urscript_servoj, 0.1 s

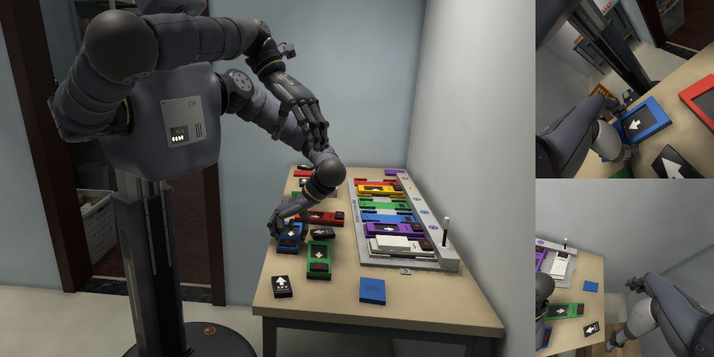R joints 114 15 -85 113 79 -96 97, 440 32 1159, 0 0 -100, 100 0 0, 96, tips 15 -12 123, 21 106 124, 4 106 125, -13 107 122, -28 104 102. L joints 36 45 -55 111 92 -99 -94, 324 169 840, 0 -1 -100, 88 47 0, 52, tips 15 -13 124, 24 -80 125, 6 -80 125, -10 -40 63, -21 -39 57. Torso joints 708. Base. Camera 861 -589 1346, -59 73 -34, 78 63 -1
servoj([1.9824, 0.2641, -1.4865, 1.9733, 1.3710, -1.6781, 1.6887]) # right
rq_move(0) # right
set_thumb([0.015, -0.012, 0.123]) # right
set_index([0.021, 0.106, 0.124]) # right
set_middle([0.004, 0.106, 0.125]) # right
set_ring([-0.013, 0.107, 0.122]) # right
set_little([-0.028, 0.104, 0.102]) # right
servoj([0.6364, 0.7800, -0.9631, 1.9433, 1.6027, -1.7287, -1.6357]) # left
rq_move(117) # left
set_thumb([0.015, -0.013, 0.124]) # left
set_index([0.024, -0.080, 0.125]) # left
set_middle([0.006, -0.080, 0.125]) # left
set_ring([-0.010, -0.040, 0.063]) # left
set_little([-0.021, -0.039, 0.057]) # left
set_torso([0.708])
set_base([0.000, 0.000, 0.0000])

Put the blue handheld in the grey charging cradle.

servoj([0.6365, 0.7804, -0.9628, 1.9450, 1.6035, -1.7287, -1.6341]) # left
rq_move(157) # left
set_thumb([0.017, -0.049, 0.115]) # left
set_index([0.022, -0.062, 0.122]) # left
set_middle([0.006, -0.062, 0.120]) # left
set_ring([-0.010, -0.040, 0.060]) # left
set_little([-0.020, -0.040, 0.055]) # left
set_base([0.000, 0.000, 0.0001])
